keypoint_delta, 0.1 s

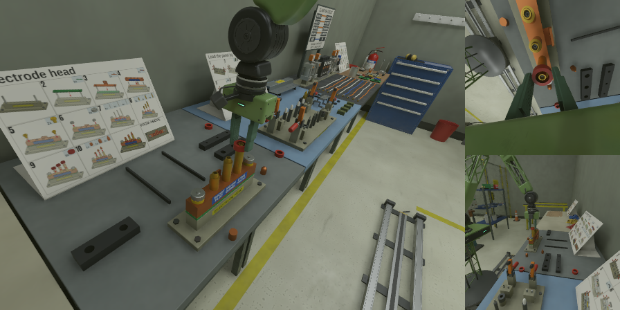R 54 280 465, 0 100 0, -79 0 62, 34. Base. Camera 446, 7 55 83, 99 -12 0

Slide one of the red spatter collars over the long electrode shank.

R500502500473499520526499479 B500500500
